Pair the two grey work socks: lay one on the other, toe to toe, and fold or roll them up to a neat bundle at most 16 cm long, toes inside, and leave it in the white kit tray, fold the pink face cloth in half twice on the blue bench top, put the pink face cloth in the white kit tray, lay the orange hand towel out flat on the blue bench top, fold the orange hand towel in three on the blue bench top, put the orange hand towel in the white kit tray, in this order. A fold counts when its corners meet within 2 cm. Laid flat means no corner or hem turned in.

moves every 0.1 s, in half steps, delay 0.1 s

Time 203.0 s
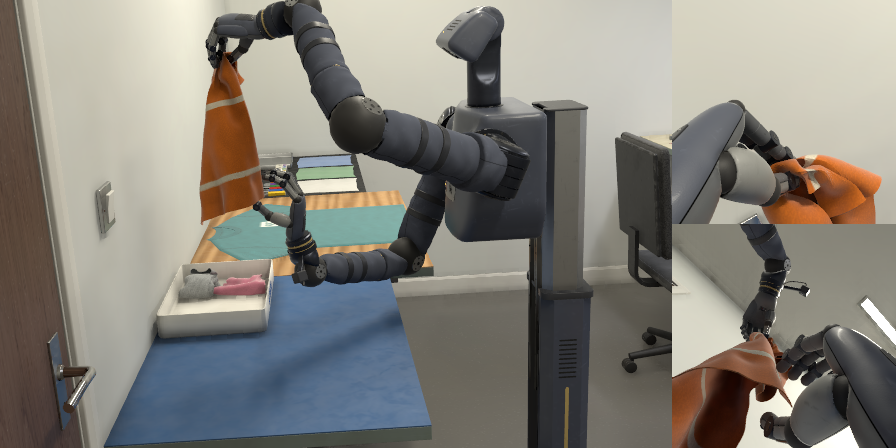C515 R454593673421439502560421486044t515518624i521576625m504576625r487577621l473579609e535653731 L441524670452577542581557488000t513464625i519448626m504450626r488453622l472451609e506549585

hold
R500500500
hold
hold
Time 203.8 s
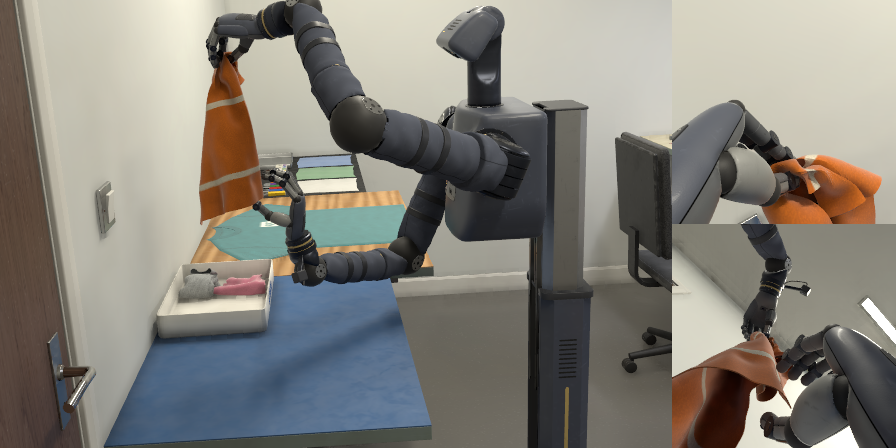C515 R454593673420439502560421486044t515518624i521576625m504576625r487577621l473579609e535653731 L441524670452577542581557488000t513464625i519448626m504450626r488453622l472451609e506549585

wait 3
Rt500504500i500496500m500496500r500496500l500496500
Ri500495500m500495500r500495500l500495500
Rt500504500m500495500l500495500
Rt500503500i500495500m500495500r500496500l500495500
Rt500503500i500495500m500495500r500496500l500495500
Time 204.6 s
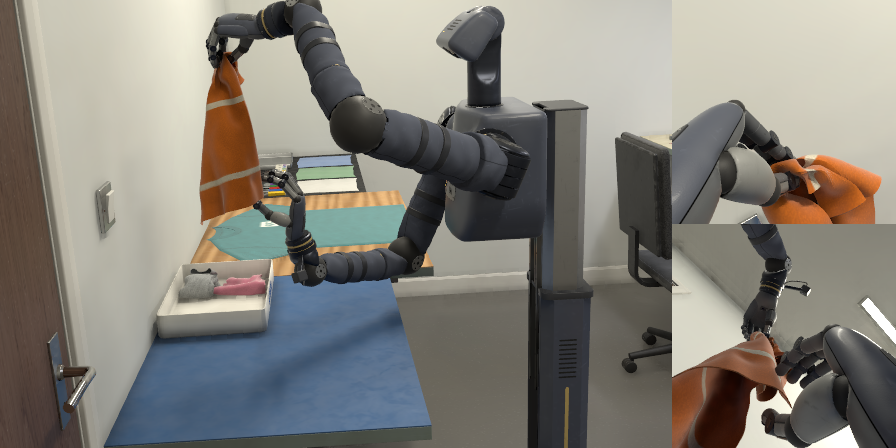C515 R454593673420439502560421486034t515522624i521571625m504571625r487572621l473573609e535653731 L441524671452577542581557488000t513464625i519448626m504450626r488453622l472451609e506549585

Rt500503500i500495500m500495500r500496500l500495500
Rt500503500i500495500m500495500r500496500l500495500
Rt500503500i500495500m500495500r500496500l500495500
Rt500503500i500495500m500495500r500496500l500495500
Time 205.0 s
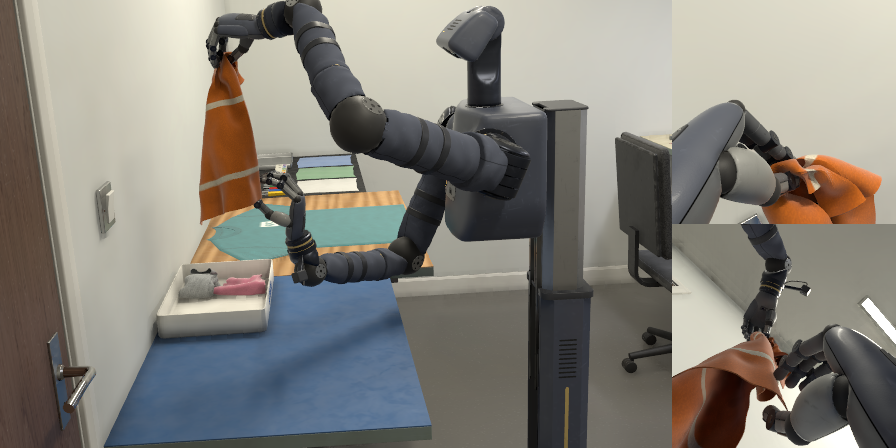C515 R454593673420439502560421486025t516525624i521565625m504565625r487567621l472567609e535653731 L441524671452577542581557488000t513464625i519448626m504450626r488453622l472451609e506549585

Rt499504500i500495500m500495500r500496500l500495500
Ri500495500m500495500r500496500l500495500
Rt500504500i500495500m500495500r500496500l500495500
Rt500504500i500495500m500494500r500496500l500495500
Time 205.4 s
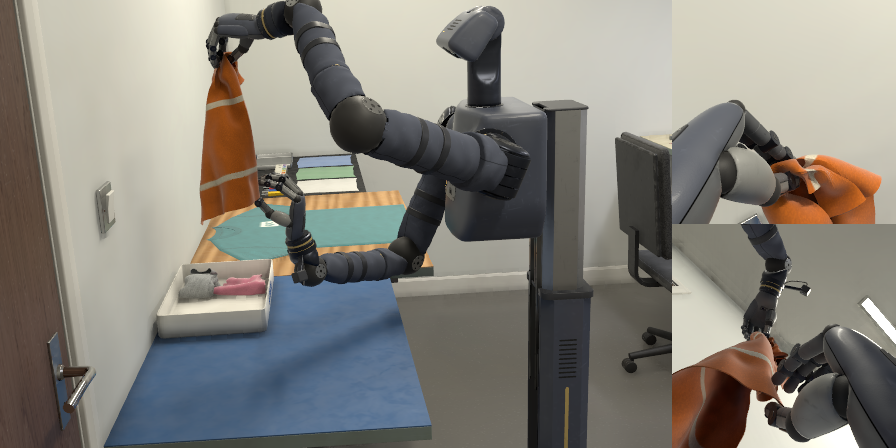C515 R454593673420439502560421486016t515529624i521559625m504559626r487563621l472561609e535653731 L441524671452577542581557488000t513464625i519448626m504450626r488453622l472451609e506549585

Rt500504500i500495500m500494500r500496500l500495500
Rt500504500i500495500m500494500r500496500l500495500
Rt500504501i500494500m500494500r500496500l500495500
Rt500504500i500494499m500494499r500496500l500495500
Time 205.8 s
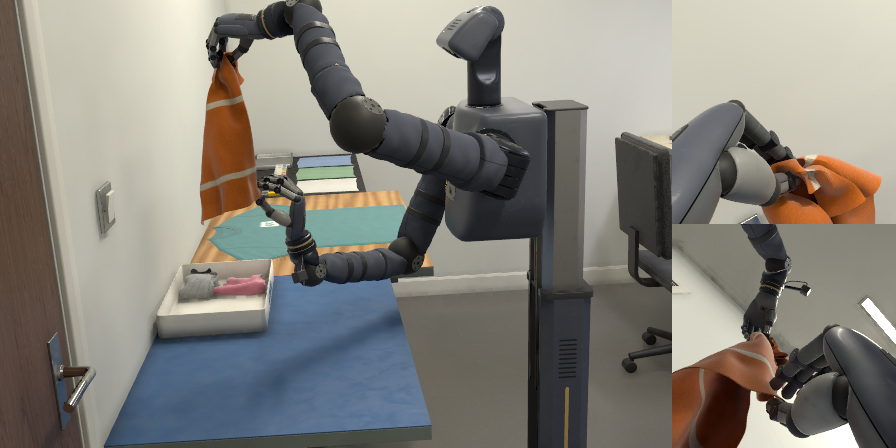C515 R454593673420439502560421486004t515534624i521553626m504551626r487557621l472554609e535653731 L441524671452577542581557488000t513464625i519448626m504450626r488453622l472451609e506549585

Rt500505500i500494498r500496500l500495500
Rt500507500r500495500
Rm500498500r500495500
Rt500504499i500499500m500499500r500494500
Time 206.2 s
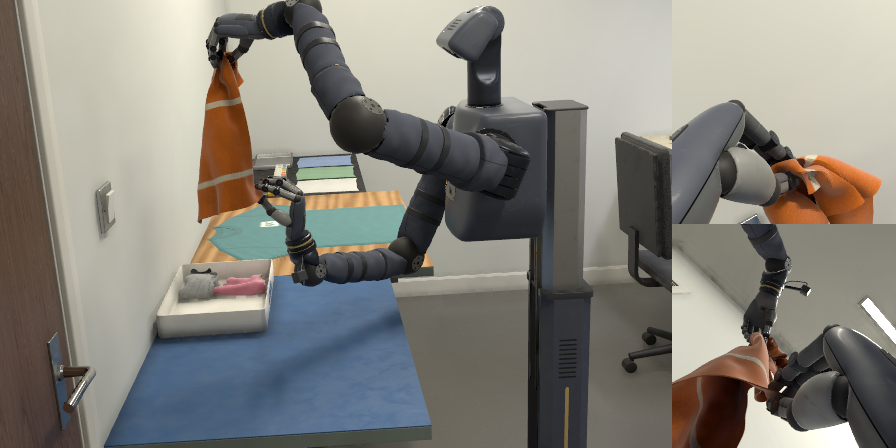C515 R454593673420439502560421486000t515536626i521551625m504549626r487552621l472549609e535653731 L441524671452577542581557488000t513464625i519448626m504450626r488453622l472451609e506549585

Rt501511496i499495498m501496498r500495500
Rt501518494i499491497m501494498
Rt502522492i499488496m501494497
hold
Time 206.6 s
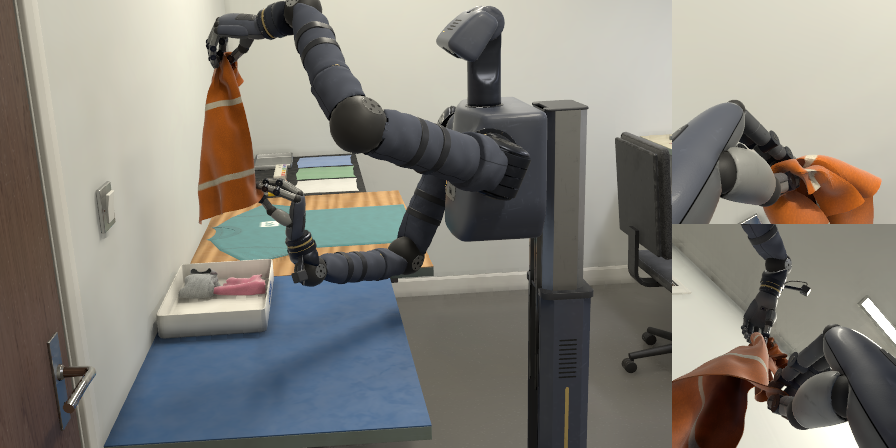C515 R454593673420439502560421486000t514538625i522551626m504547626r487547621l472549609e535653731 L441524671452577542581557488000t513464625i519448626m504450626r488453622l472451609e506549585

hold
hold
hold
R500498500505494496500 L503506483501502498500
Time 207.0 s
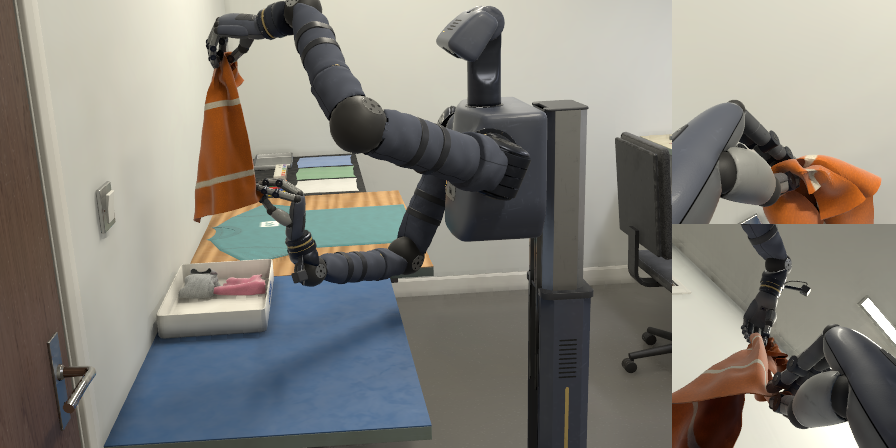C515 R454593673420439502560421486000t513538625i523549625m504548626r487547621l472549609e535653731 L441524671452577542581557488000t513464625i519448626m504450626r488453622l472451609e506549585

R499496502508486491500 L508512463502502497500
R501492503513480486500 L510520443506504494500
R501490503515474483500 L512526433507506492500
R499490502516472481500 L513528426507506492500
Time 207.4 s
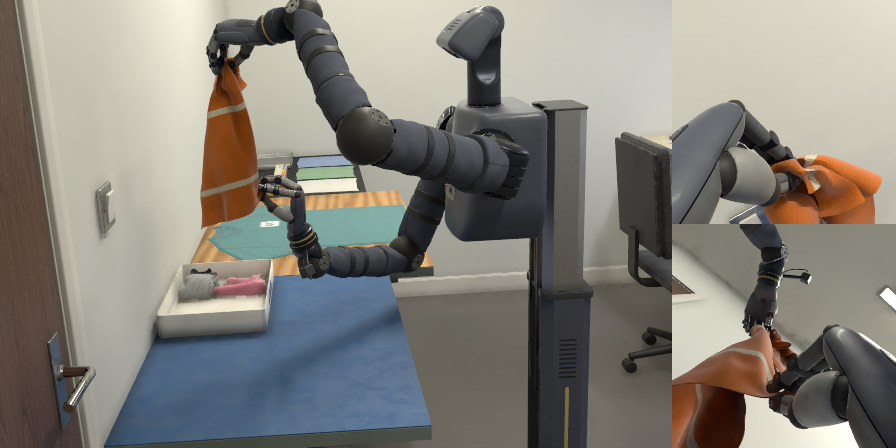C515 R454591673416448485554417487000t513538625i523548625m504548626r487547621l472549609e536654740 L443528660456577546583554488000t513464625i519448626m504450626r488453622l472451609e510555576

R498490503517472480500 L513528426507506492500e541534443
R498488503517474480500 L512532428507506492500
R500488504517474480500 L509536429507504492500
R498488503516476477500 L503546432508504491500
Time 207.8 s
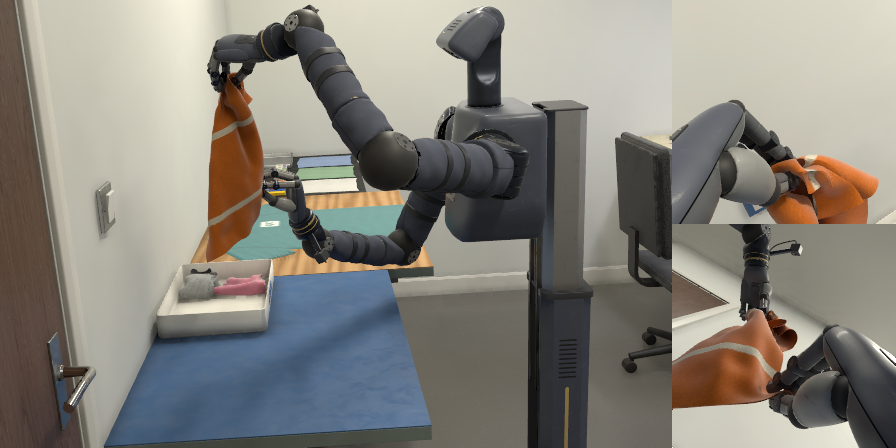C515 R453590673415465461543411486000t513538625i523548625m504548626r487547621l472549609e534652752 L446535644462577552585551487000t513464625i519448626m504450626r488453622l472451609e519564564

R496488502517478475500 L496554435508504491500
R497486501516478472500 L492558438507502492500
R497486501516480472500 L490562441507502492500
R496486502516482472500 L491564444508502491500
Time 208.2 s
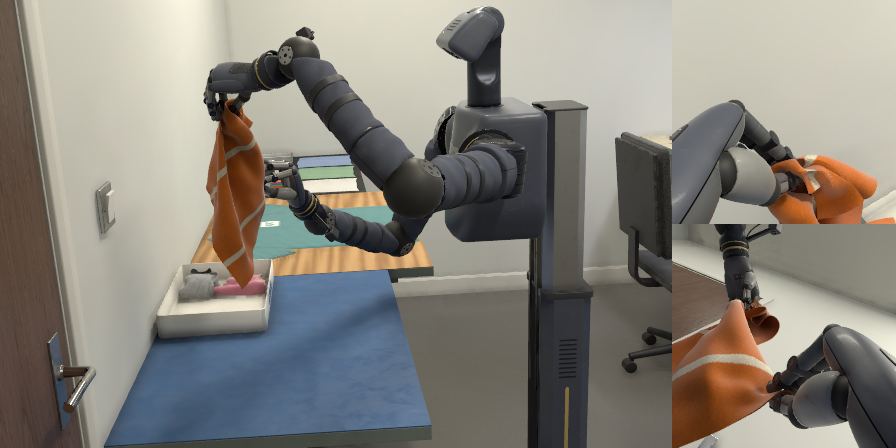C515 R453588672418488445526406481000t514538625i523548625m504548626r487547621l472549609e531649760 L444548630468576557588546488000t513464625i519448626m504450626r488453622l472451609e528573556

R496486502515482470500 L492568447508502491500
R496486500514486469500e493496505 L492574454508502491500e544526477
R497486498515488467500e492502470 L491578460508502491500
R495486497515492467500 L490582469509500493500
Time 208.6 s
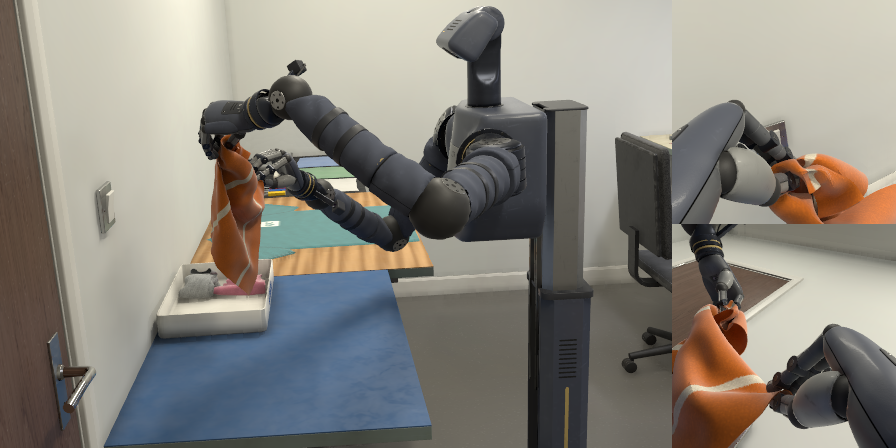C515 R452586672425514436506404472000t514538625i523548625m504548626r487547621l472549609e529647759 L443564620474574562591540490000t513464625i519448626m504450626r488453622l472451609e537579551

R498488496516492468500e479498457 L492586474509500493500
R496486500516496465500e462480485 L493586480508502491500
R495486501514498464500e451466501 L493584484508502491500
R494486499514502464500e449460500 L492584490510500492500
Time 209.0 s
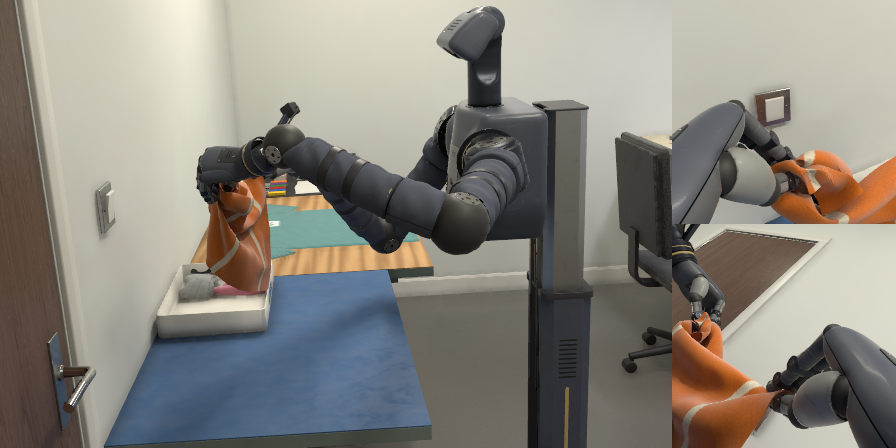C515 R451584671435540436483410461000t514538625i523548625m504549626r487547621l472549609e521644754 L441583615479571567593535491000t513464625i519448626m504450626r488453622l472451609e543585549

R495488497514504464500e447454499 L491582495510500492500
R496486495511508465500e447450499 L493578500510500492500
R494488494511512465500e445444503 L493576508510500492500
R496486495513514466500e445438498 L493572512510500492500
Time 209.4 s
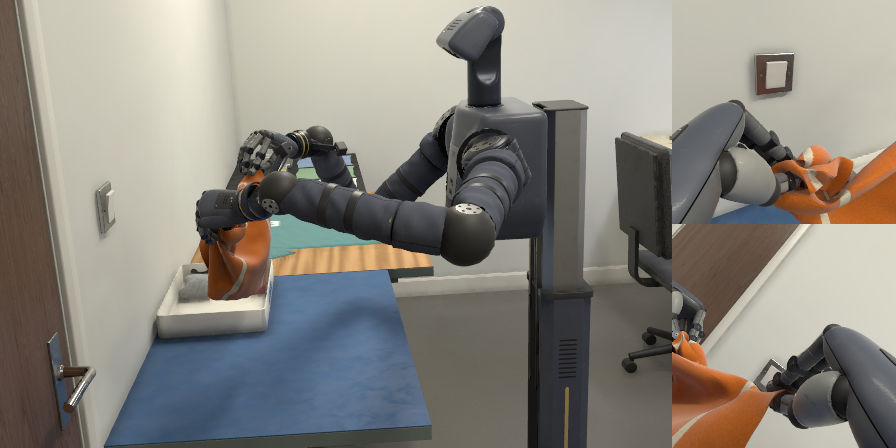C515 R451582670445562444457422455000t514539625i523548625m504549626r487547621l472549609e510633754 L440600615484567572595530494000t513464625i519448626m504450626r488453622l472451609e544589549

R495486497512514468500e449432500 L492570514510500492500
R496488495509518468500e453432498 L491564516510500492500
R496488495509522468500e455430497 L490558517510498492500
R496488495510522471500e459430490 L489552519509498493500
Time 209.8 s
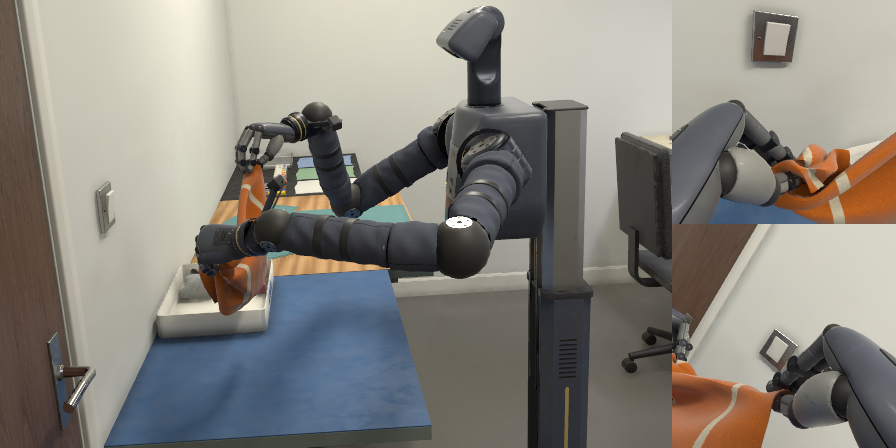C515 R450580670456578456434439457000t514539625i523548625m504549626r487547621l472549609e499618753 L438615619487562577597524496000t513464625i519448626m504450626r488453622l472451609e541595551

R496488495509524473500e463424492 L491546520509500493500
R496488495508526475500e466418499 L491542520509500493500
R495488497507526476500e472416500 L489540519509498493500
R497492498505522480500e480430498 L491534516507498492500
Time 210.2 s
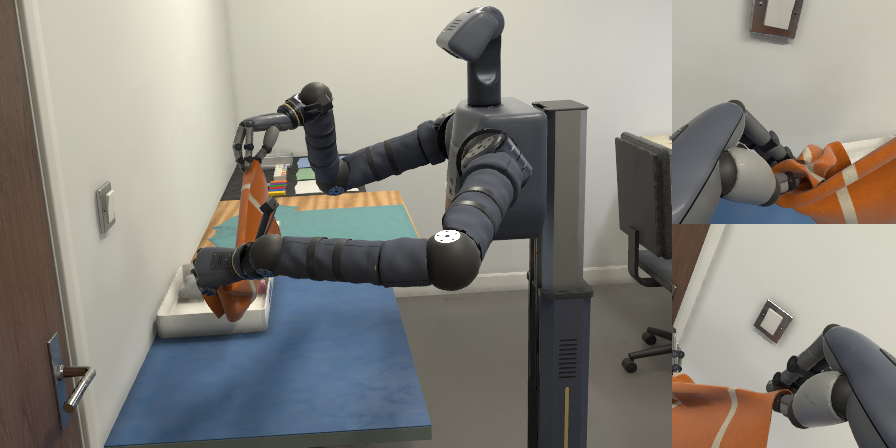C515 R449578669465588469416456468000t514539625i523548625m504549626r487547621l472549609e492601752 L435624623490557581598519498000t513464625i519448626m504450626r488453622l472451609e538601554

R498492499504516486500e487444502 L495524513505500496500
R500494500502508492500e493466500 L498514508503500499500
hold
hold
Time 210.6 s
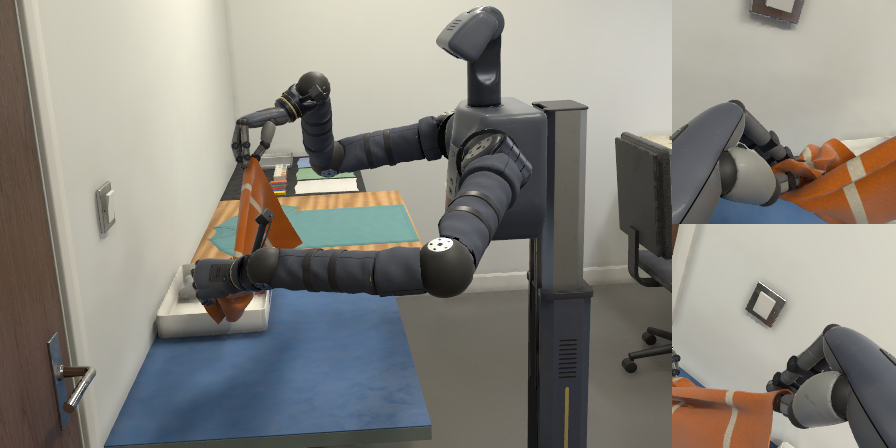C515 R449578669470591473411463474000t514539625i523549625m504549626r487547621l472549609e490593752 L435628625491555583598518499000t513464625i519448626m504450626r488453622l472451609e537603555

hold
R500500500
hold
Lt503485495i501507498m500500499r499495501l499495501
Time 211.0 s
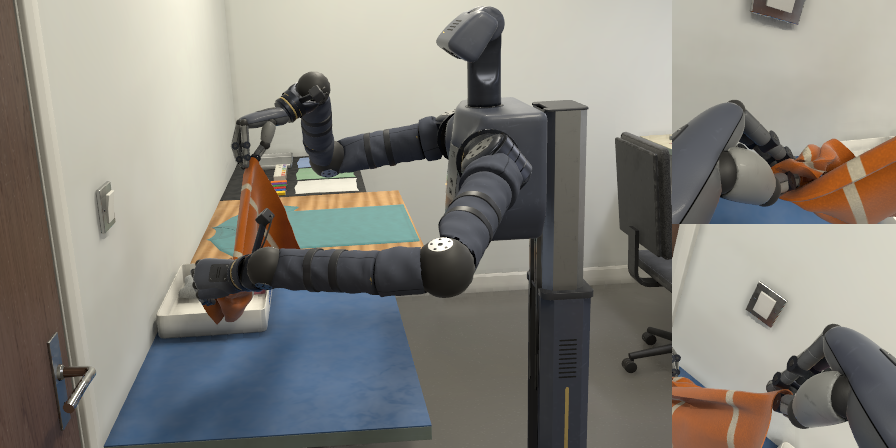C515 R449578669470591473411462474000t514539625i523549625m504549626r487547621l472549609e490593752 L435628625491555583598518499000t513464625i519448626m504450626r488453622l472451609e537603555

Lt502502498i502491501m500488500r499486501l498486502
Lt502516499i501477500m500477500r499475502l499474501
Lt501520499i500476500m500480500r500476500l501477499
Lt500519500i500480498m500487500r501483499l502486498
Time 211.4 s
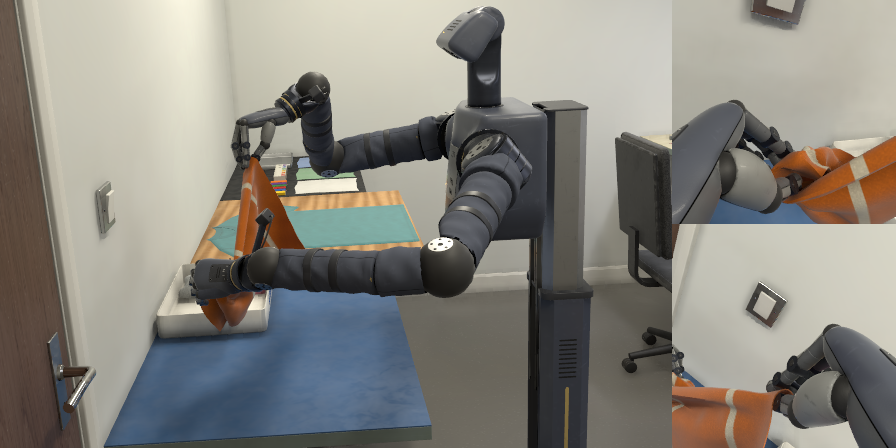C515 R449578669469591473411462474000t514539625i523549625m504549626r487547621l472549609e490593752 L435628625491555583598518499029t515476624i521432627m504431626r486431624l471428611e537603555

Lt500509500i500490498m500492500r501492498l502493498
Lt500502500i500497499r501496499l501495499
hold
Ll500498500
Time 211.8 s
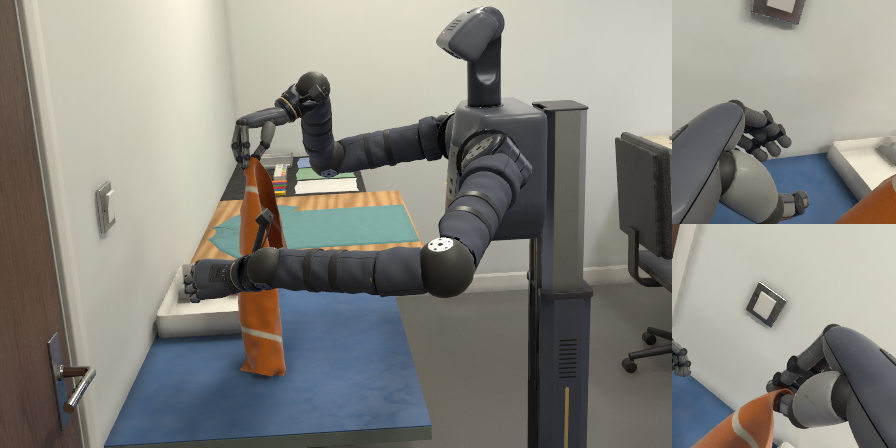C515 R449578669470591473411462474000t514539625i523549625m504549626r487547621l472549609e490593752 L435628625491555583598518499046t515484624i521422625m504423626r488422622l472420609e537603555

hold
hold
hold
L510490483507500495500t500497500i500502500m500503500r500503500l500503500
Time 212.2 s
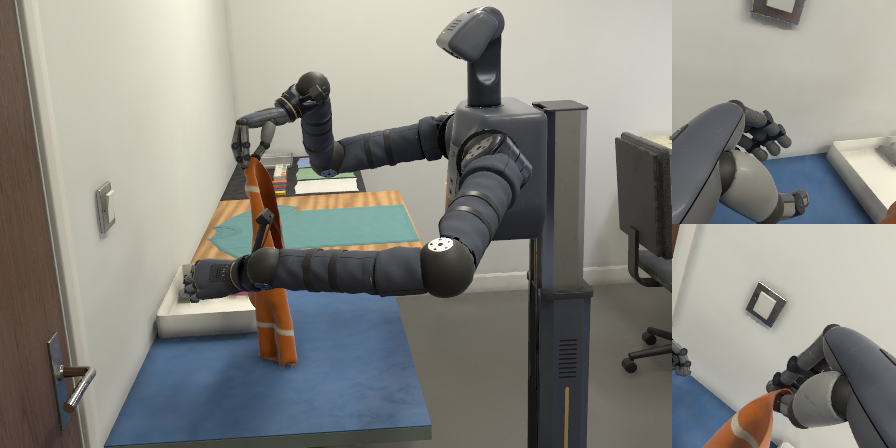C515 R449578669470591473411462474000t514539625i523549625m504549626r487547621l472549609e490593752 L435628625491555583598518499046t515484624i521422625m504423626r488422622l472420609e537603555

L524480463517500491500m500501500r500504500l500504500
L547472456523496488500t500491499i500504499m500503499
L568470459529494487500t500499500i500501500m500501500
L584472480527490490500t500493499i500504499m500503499
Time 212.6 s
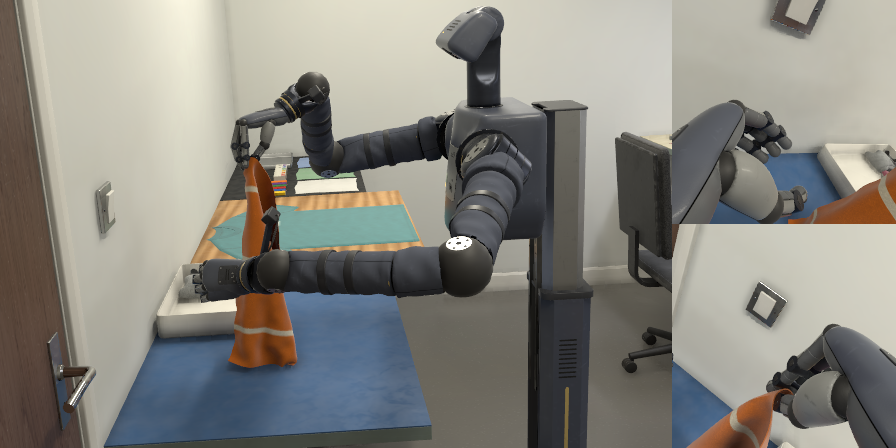C515 R449578669470591473411463474000t514539625i523549625m504549626r487547621l472549609e490593752 L444622617493542591600509504037t515478624i521426625m504425625r488426622l472424609e548601550

L591478502523488493500t500502501i500501501m500501501
L574486513516492496500t500496500i500502500m500501500
L547494511511496497500t500503501i500500501
L528496507506496497500
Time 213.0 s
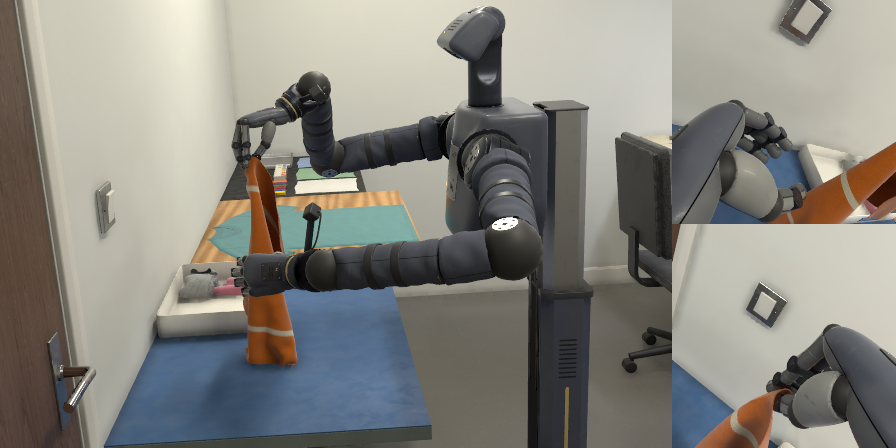C515 R449577669469591473411462474000t514539625i523549625m504549626r487547621l472549609e490593752 L460618618487530594599504512034t515477624i521427625m504427625r488426622l472424609e562593545

L525498505505496499500
L529496506505498499500
L531496507505498499500
L531496507505498499500
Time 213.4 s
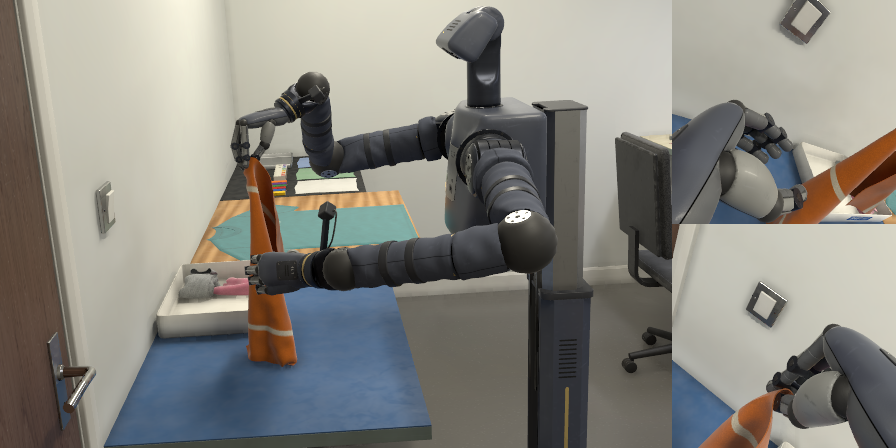C515 R449578669470591473411463474000t514539625i523549625m504549626r487547621l472549609e490593752 L466617619485527595599503515037t515479625i521427626m504427625r488426622l472424609e568591545

L531496507508496498500
L535494507508494498500e542516504
L540494507508494498500e550522506
L532494505e536516505
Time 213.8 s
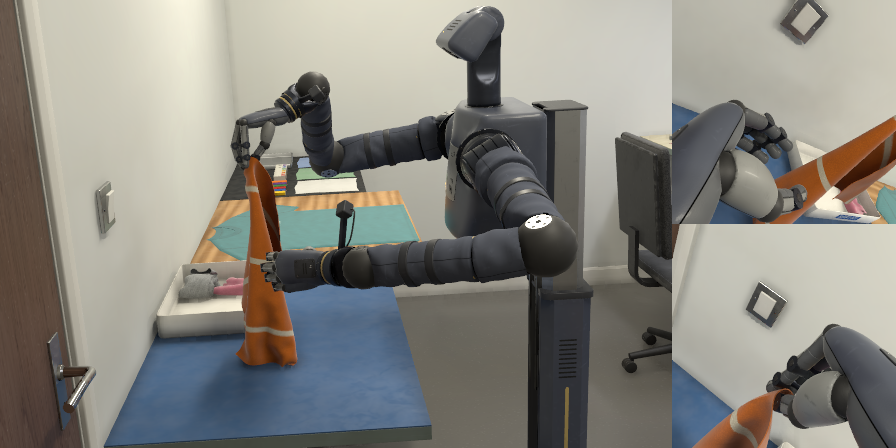C515 R449578669470591473411463474000t514539625i523549625m504549626r487547621l472549609e490593752 L473616621481521596598500519037t515479625i521427626m504427625r488426622l472424609e577594545

hold
hold
hold
hold
